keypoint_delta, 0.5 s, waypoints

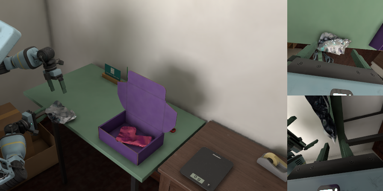R -518 988 1243, 51 2 86, 0 100 -3, 40. L -435 867 1298, 25 95 -20, 74 -31 -59, 110. Base. Camera 1000, 3 56 83, 100 -5 0

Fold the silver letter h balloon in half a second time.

R512500512500500500500500500 L499500502502496497503500496 B499500500
